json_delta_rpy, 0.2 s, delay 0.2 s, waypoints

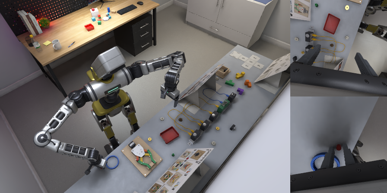R 365 -296 24, 0 0 -100, -76 -65 0, 24. L 370 260 348, 0 0 -100, -98 -18 0, 95. Base. Camera 918 -231 1303, -54 31 -78, 55 83 -5

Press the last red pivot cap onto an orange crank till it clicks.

{"right": {"position": {"x": 0.5, "y": -0.8, "z": -8.8}, "rotation": {"roll": 0.0, "pitch": -0.1, "yaw": 0.0}, "grip": 0.00}, "left": {"position": {"x": 0.3, "y": 0.3, "z": -0.9}, "rotation": {"roll": -0.1, "pitch": 0.0, "yaw": 0.2}}, "base": {"forward": -0.1, "left": 0.0, "turn_left": 0.0}}
